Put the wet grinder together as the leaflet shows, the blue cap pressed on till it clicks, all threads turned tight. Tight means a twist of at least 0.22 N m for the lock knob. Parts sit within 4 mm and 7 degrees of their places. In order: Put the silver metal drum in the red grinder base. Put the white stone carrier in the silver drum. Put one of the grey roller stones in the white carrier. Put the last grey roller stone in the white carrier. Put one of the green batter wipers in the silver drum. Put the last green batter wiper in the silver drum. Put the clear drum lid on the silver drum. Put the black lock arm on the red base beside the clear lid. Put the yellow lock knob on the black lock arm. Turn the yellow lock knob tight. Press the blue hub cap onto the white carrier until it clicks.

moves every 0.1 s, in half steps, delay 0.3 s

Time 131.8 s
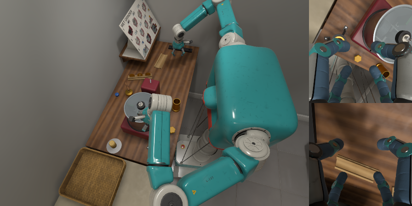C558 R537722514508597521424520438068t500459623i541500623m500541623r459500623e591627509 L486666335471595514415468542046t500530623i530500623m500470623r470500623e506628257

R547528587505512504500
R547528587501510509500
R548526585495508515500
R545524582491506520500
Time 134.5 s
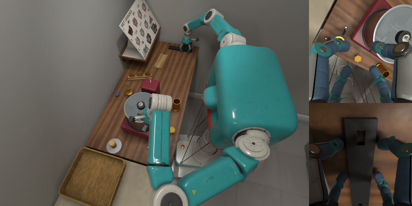C558 R556755557501600500413501451068t500459623i541500623m500541623r459500623e585656509 L486666335471595513415468542046t500530623i530500623m500470623r470500623e506628257

R503502499
R503506499
hold
hold
hold
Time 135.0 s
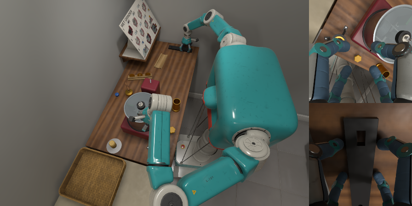C558 R556756557501600500413501451068t500459623i541500623m500541623r459500623e585657508 L486666335471595513415468542046t500530623i530500623m500470623r470500623e506628257

hold
Rt500504500i496500500m500495500r504500500
Rt500512500i488500500m500488500r512500500
R500498500500502500500t500512500i488500500m500488500r512500500
Rt500506500i494500500m500495499r506500499
Rt500513495i480500493m500478492r520500493
Rt500527487i461500479m500460478r538500479
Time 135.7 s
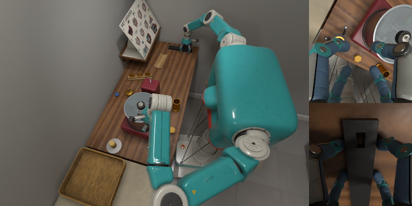C558 R556756557501600500413501451058t500465623i536500623m500536624r464500624e585657508 L486666335471595513415468542046t500530623i530500623m500470623r470500623e506628257

Rt500536479i452500466m500451465r548500467
R502496501i453500468m500453467r546500468
Rt500533482r545500470
R502492501t500533482i454500469
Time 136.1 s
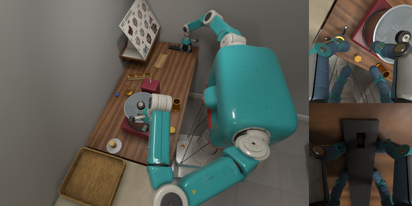C558 R556756557501600500412501452053t500467623i533500623m500533623r467500623e585657508 L486666336471595513415468542046t500530623i530500623m500470623r470500623e506628257

R502474501
R499458497
R492458487507504498500
R484468472516508495500
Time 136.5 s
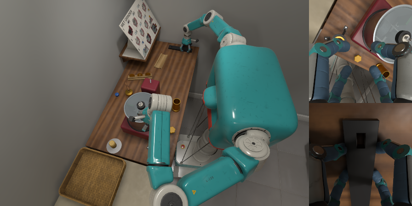C558 R556755557501600500412501452052t500468622i533500623m500533623r467500622e586655509 L486666336471595513415468542046t500530623i530500623m500470623r470500623e506628257

R474476458523512493500
R466480445529514495500
R457478431528518499500
R451472425525520502500
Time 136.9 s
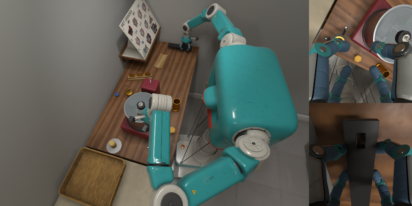C558 R554748553504600509411508456052t500468622i533500623m500533623r467500622e587643510 L486666336471595513415468542046t500530623i530500623m500470623r470500623e506628257

R448468420520522504500
R446464419510524508500
R447462417503526511500
R449460418498526512500
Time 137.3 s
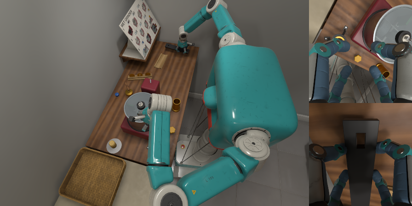C558 R543742536508596529405516472052t500468622i533500623m500533623r467500622e585636510 L486666335471595513415468542046t500530623i530500623m500470623r470500623e506628257

R447456417496526513500e482488496
R449454418496526513500e474492496
R451452419496526511500
R453450419494526511500
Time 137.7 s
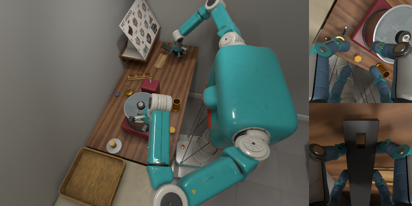C558 R532735521506596528401509489052t500468622i533500623m500533623r467500622e582634509 L486666336471595513415468542046t500530623i530500623m500470623r470500623e506628257

R455450420494526511500
R455446420494526511500
R457446421495526509500
R458444421495526509500
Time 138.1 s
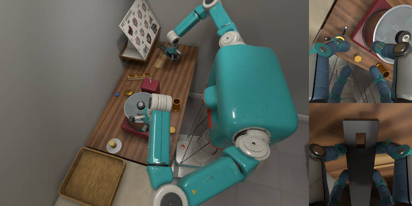C558 R521725503503597524400501509052t500468622i533500623m500533623r467500622e577633508 L486666335471595513415468542046t500530623i530500623m500470623r470500623e506628257

R458442421494526511500
R460440422495526509500e454494485
R462438422493526508500e451494482
R463438420493526508500e450490479
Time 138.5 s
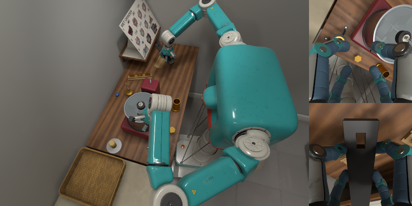C558 R510712483499598520405493531052t500468622i533500623m500533623r467500622e569634506 L486666336471595513415468542046t500530623i530500623m500470623r470500623e506628257

R465438419493526508500e449490477
R467436420494524506500e447492474
R467436420494524506500
R469440420494524506500
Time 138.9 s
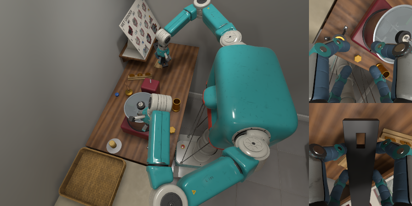C558 R502701468498599516412490547052t500468622i533500623m500533623r467500622e558631502 L486666336471595513415468542046t500530623i530500623m500470623r470500623e506628257

R470442419492524504500
R471444415492522504500i454501468m501453467r545501470
R472448411492522504500i454501468m501453467r545501470
R473452409492520504500i454501468m501453467r545501470
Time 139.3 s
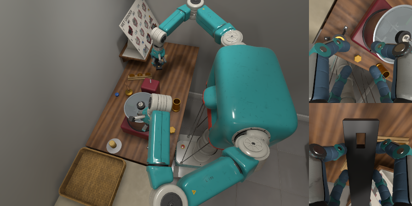C558 R495688450496599512423489563052t500468622i533500623m500533623r467500622e546630495 L486666335471595513415468542046t500530623i530500623m500470623r470500623e507628257

R474460407492520504500i454501468m501453467r545501470
R474468405493520502500i454501468m501453467r545501470
R473478403493518502500i454501468m501453467r545501470e447488430
R472488398493516502500i454501468m501453467r545501470
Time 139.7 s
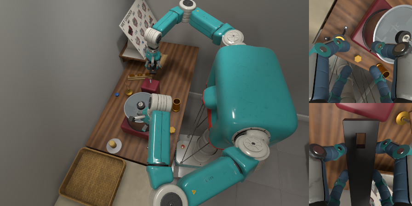C558 R488678431495600507435492575052t500468622i533500622m500533623r467500622e533628483 L486666335471595513415468542046t500530623i530500623m500470623r470500623e507628257

R474500399492514499500i454501468m501453467r545501470
R474512401492514498500i454501468m501453467r545501470
R474522407497514495500i454501468m501453467r545501470
R476530414500512494500i454501468m502453467r545502470
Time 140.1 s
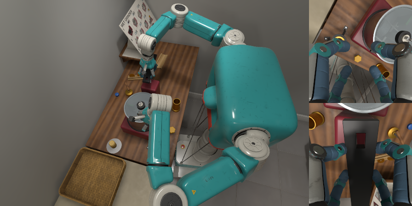C558 R482675409495600502445496584052t500468622i533500622m500533623r467500622e522627467 L486666335471595513415468542046t500530623i530500623m500470623r470500623e506628257

R482536433500508494500i454501468m502453467r545502470
R488534458501504496500i454502468m502453467r545502470
R495520482501502498500i454502468m502453467r545502470
Ri454502468m502453467r545502470
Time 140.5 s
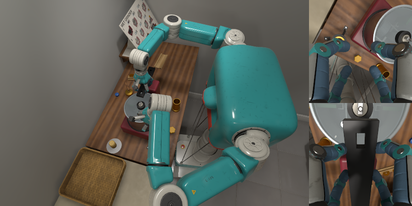C558 R475682388500600500454500589052t500468622i533500622m500533623r467500622e514631449 L486666335471595514415468542046t500530623i530500623m500470623r470500623e506628257

Ri454502468m502453467r545502470
R504496501i454502468m502453467r545502470
R504498501i454502468m502453467r545502470
R504510501502500501500i454502468m502453467r545502470
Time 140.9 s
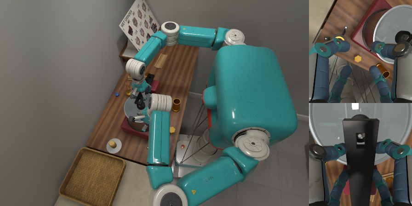C558 R475685385501600500455500589052t500468622i533500622m500533623r467500622e514633446 L486666335471595513415468542046t500530623i530500623m500470623r470500623e507628257

R504522501501500503500i454502468m502453468r545502471
R504526499i454502468m502453468r545502471
R504522499i454502468m502453468r545502471
R503512499i454502468m502453468r545502471
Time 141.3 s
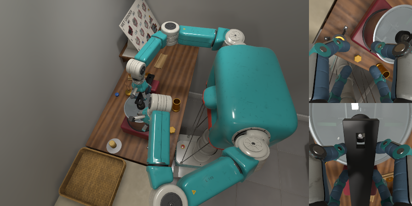C558 R475688386500600501455500589052t500468622i533500622m500533623r467500622e514635446 L486666335471595514415468542046t500530623i530500623m500470623r470500623e506628257

Ri454502468m502453468r545502471
Ri454502468m502453468r545502471
Ri454502468m502453468r545502471
Ri454502468m502453468r545502471
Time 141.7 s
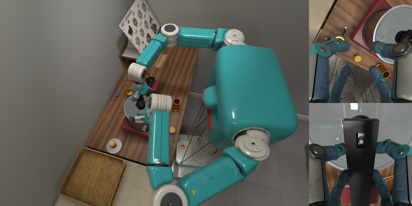C558 R475692385500600501455499589052t500468622i533500622m500533623r467500622e514637446 L486666335471595513415468542046t500530623i530500623m500470623r470500623e506628257

Ri454502468m502453468r545502471
R504496501i454502468m502453468r545502471
R504494501i454502468m502453468r545502471
Ri454502468m502453468r545502471
Ri454502468m502453467r545502471
Ri454502468m502453467r545502471
Ri454502468m502453467r545502471
R502502501i454502468m502453468r545502471
R502512501i454502468m502453468r545502471
R502514501i454502468m502453467r545502471
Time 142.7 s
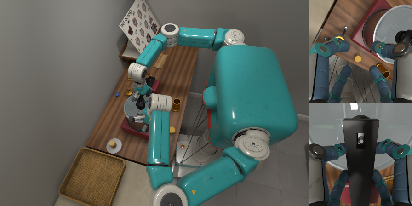C558 R475691386500600501455500589052t500468622i533500622m500533623r467500622e514637447 L486666335471595514415468542046t500530623i530500623m500470623r470500623e506628257

Ri454502468m502453468r545502471
R502498501i454502468m502453468r545502471
R502498501502500501500i454502468m502453468r545502471
Ri454502468m502453467r545502471
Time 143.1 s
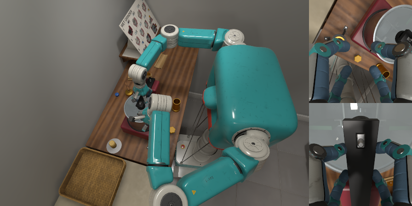C558 R475694386500600501455499589052t500468622i533500622m500533623r467500622e514638446 L486666335471595514415468542046t500530623i530500623m500470623r470500623e506628257

R502498501500500500500t500518493i472502488m502472488r526502490
Rt500500501i499500500m500499500r501500500
Rt500499500i501500500m500501500r499500500
Rt500498500i502500500m500502500r498500500
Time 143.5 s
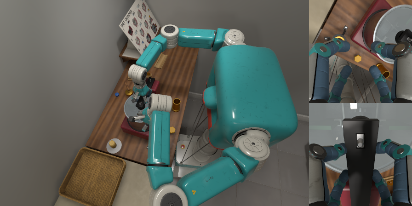C558 R475694386500600501455499589053t500467622i533500623m500533623r467500622e514638446 L486666335471595514415468542046t500530623i530500623m500470623r470500623e506628257

Rt500497499i503500500m500503500r497500500
R502500501500502500500i503500500m500503500r497500500
R503486499t500498500e498488499
R503460499500500500500m500502500e501472498 Le499500502
R513444498498492508500m500501500
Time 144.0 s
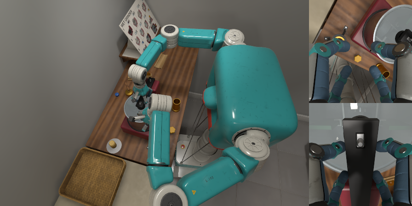C558 R475694386501600501456499590062t500463622i538500623m500538623r463500623e514638446 L486666335471595513415468542046t500530623i530500623m500470623r470500623e506628257

R537448495493482521500i501500500m500501500r499500500
R560458490490468530500t500499500m500501500
R579472484491452535500r499500500
R585490477494440530500
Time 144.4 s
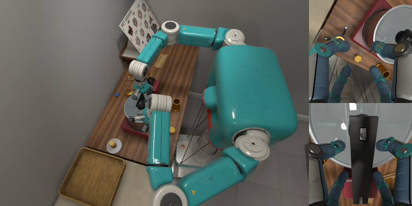C558 R478685385493600499450498587063t500462622i539500623m500539623r462500623e515632450 L486666335472595514415468542046t500530623i530500623m500470623r470500623e506628257

R582504474501434523500t500499501r499500500
R572516473507434517500
R566526473513432513500
R557534473516432509500e492502479
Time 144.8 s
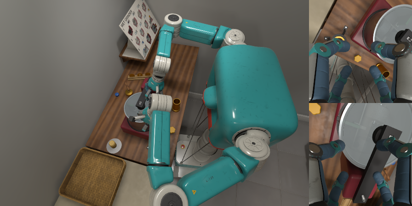C558 R495682380474596487420487559065t500461623i539500623m500539623r461500623e518631459 L486666335471595514415468542046t500530623i530500623m500470623r470500623e506628257

R550540474516432509500
R544544476516432509500
R538548479518430510500
R532550479516432509500
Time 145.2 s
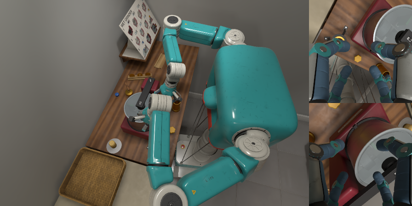C558 R507690375474595483404475511065t500461623i539500623m500539623r461500623e516632455 L486666335471595513415468542046t500530623i530500623m500470623r470500623e506628257

R530552480516434509500
R527556482516432509500
R525558483516432509500e494514468
R520562483518432510500e493512464 Le500502500
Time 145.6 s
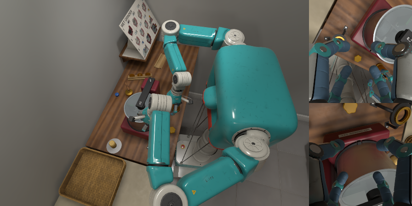C558 R515703369476595482417470452065t500461623i539500623m500539623r461500623e514636450 L486666335471595513415468542046t500530623i530500623m500470623r470500623e506628257

R518566485518432508500e495518458
R515570486520434504500e495522463
R513576487520436502500e497526459
R508572488516446501500e498522455
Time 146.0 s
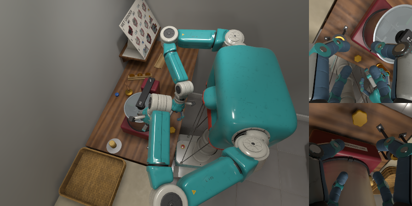C558 R519715366479596482449474418065t500461623i539500623m500539623r461500623e513640442 L486666335471595514415468542046t500530623i530500623m500470623r470500623e506628257

R505562491513460498500e499520464
R504542495509474499500e501520477
R503516499504488499500
hold
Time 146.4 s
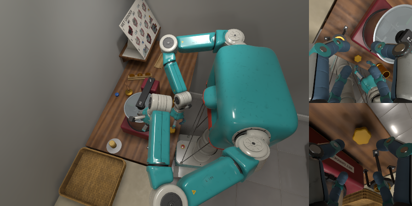C558 R521732364485598487487485402065t500461623i539500623m500539623r461500623e513645433 L486667335472595513415469542046t500530623i530500623m500470623r470500623e506628257

hold
hold
R496516494506500494500t500503500i496500500m500496500r503500500
R490536491513500487500t500511498i485500497m500485497r515500497
R490546486514500483500t500504499i495500499m500495499r505500499
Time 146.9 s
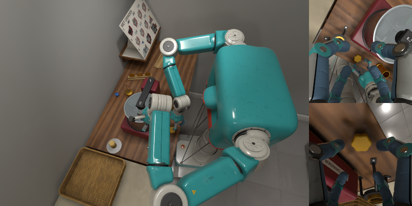C558 R521734364486598488492487401065t500461623i539500623m500539623r461500623e513646432 L486666335471595514415468542046t500530623i530500623m500470623r470500623e506628257

R490546486514502483500t500499500i501500501m500501501r499500501
R492544491510500489500t500496501i506500502
R497540497506500494500m500504501
R500536500
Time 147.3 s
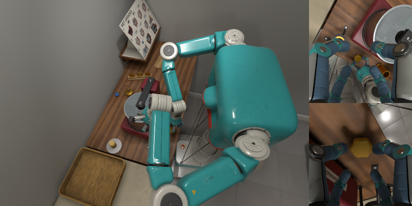C558 R519742362496600497491497400051t500467622i531500621m500531622r469500621e514653424 L486666335471595513415468542046t500530623i530500623m500470623r470500623e506628257

R502530501
R501516498
R501504498
R502498501
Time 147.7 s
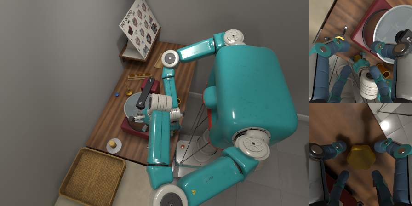C558 R518751361501600501491501400059t500464623i536500623m500536623r464500623e516659422 L486666335471595513415468542046t500530623i530500623m500470623r470500623e506628257

hold
Rt500504500i495500500m500496500r504500500
Rt500512500i488500500m500488500r512500500
Rt500512500i488500500m500488500r512500500
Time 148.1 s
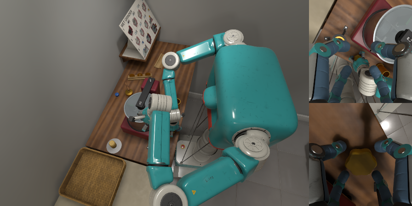C558 R518753361500600501491501400059t500464623i536500623m500536623r464500623e516660422 L486666335471595514415468542046t500530623i530500623m500470623r470500623e506628257

Rt500504499i494500499m500495499r506500499
Rt500515494i478500491m500478491r522500491
Rt500525487i465500479m500465479r535500479
Rt500532480i457500467m500457468r543500468
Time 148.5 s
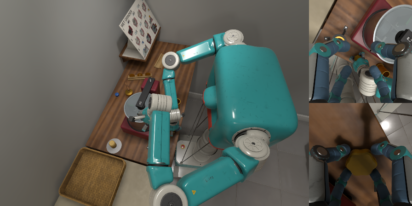C558 R518753361500600501491501400041t500473623i527500624m500528624r473500624e516660422 L486666335471595514415468542046t500530623i530500623m500470623r470500623e506628257

R503498499500502500500r542500468
Rt500530481i458500469m500459470r541500470
Ri459500469
R500494500
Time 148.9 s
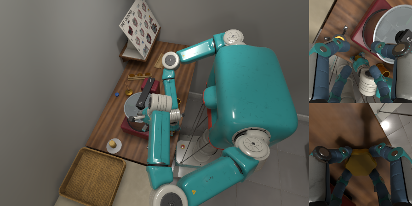C558 R518753361500600501490501400037t500475622i525500622m500525622r475500622e516660421 L486666335471595514415468542046t500530623i530500623m500470623r470500623e506628257

R502476501497496501500
R504456506496490505500e489462515
R511438516489474515500e484440529
R518424527483458526500e484428548
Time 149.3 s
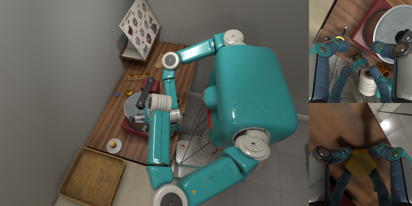C558 R518752361500600501490501400037t500476622i525500622m500526622r475500622e515658422 L486666335471595514415468542046t500530623i530500623m500470623r470500623e506628257

R519412538484446530500
R513410542490438530500
R505410542502434526500
R497410541512432521500
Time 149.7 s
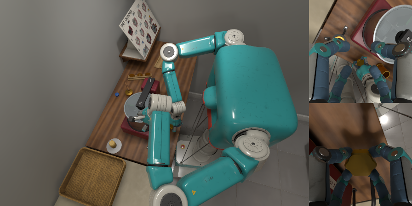C558 R520738365487599490515492401037t500476622i525500622m500526622r475500622e512643432 L486666335471595514415468542046t500530623i530500623m500470623r470500623e506628257

R489414545518432516500e520380521
R485420546520432515500e530380518
R479420546522430516500e539384515
R474424546523432514500
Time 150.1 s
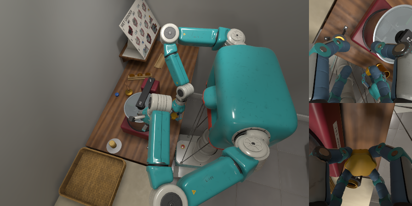C558 R519716376477596483566503425037t500476622i525500622m500526622r475500622e515620439 L486666335471595514415468542046t500530623i530500623m500470623r470500623e506628257

R467426548523432512500
R462428551525430513500
R457430553525432513500
R455434555525434513500
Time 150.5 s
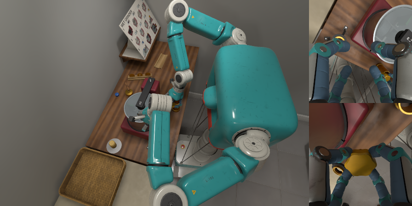C558 R513700386475596486593520469037t500476622i525500622m500526622r475500622e525596444 L486666335471595514415468542046t500530623i530500623m500470623r470500623e506628257

R451438553525438508500e539478555
R449446553523444501500e519514576
R447452554521448492500e505542582
R442456555523452482500e493554565
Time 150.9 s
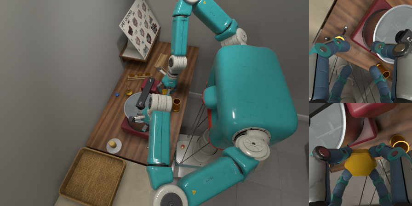C558 R503686398473596491594529520037t500476622i525500622m500526622r475500622e536584453 L486666335471595514415468542046t500530623i530500623m500470623r470500623e506628257

R440458556521456475500
R448466548514464471500
R460474538509476473500
R478486522503486484500
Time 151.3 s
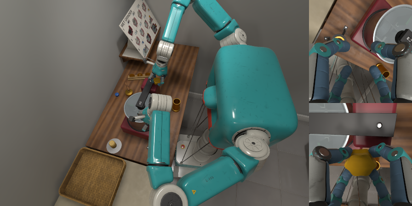C558 R492678409484599497584515552037t500476622i525500622m500526622r475500622e535594466 L486666336471595513415468542046t500530623i530500623m500470623r470500623e506628257

R494494506
hold
hold
hold
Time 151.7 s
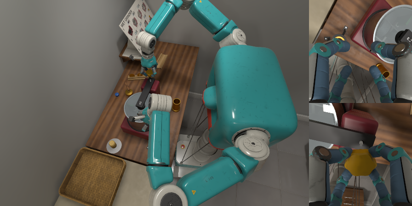C558 R485674416501600500576500565037t500476622i525500622m500526622r475500622e533598466 L486666335471595513415468542046t500530623i530500623m500470623r470500623e507628257

hold
R502498501
hold
hold
R503518499502500501500
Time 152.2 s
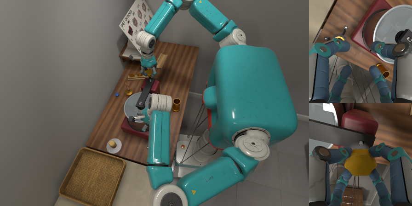C558 R485674416500600500576500565037t500476622i525500622m500526622r475500622e533598466 L486666335471595513415468542046t500530623i530500623m500470623r470500623e506628257

R502536501
R502540501e490512497
R504536501499500502500e492508498
R504532499
R503526499
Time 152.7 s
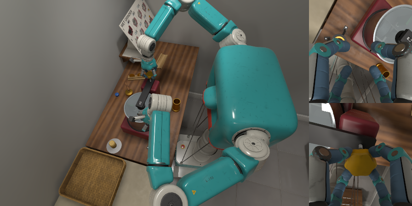C558 R485681416500600501576500565037t500476622i525500622m500526622r475500622e531600466 L486666335471595513415468542046t500530623i530500623m500470623r470500623e506628257

R502514501
hold
hold
R504500499500550500500t500526485i462500474m500462475r537500475
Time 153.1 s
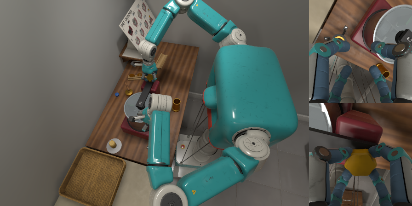C558 R485686416499600501576500565037t500476622i525500622m500525622r475500622e529602465 L486666335471595513415468542046t500530623i530500623m500470623r470500623e506628257

R504500499500598500500t500524487i465500478m500465479r534500479e502480482
R504500499502616501500t500522489i467500481m500468482r532500482
R504500499502620501500t500521490i469500482m500469483r530500483e500476473 L503496499
R504500499500622500500t500520490i470500483m500471484r529500484
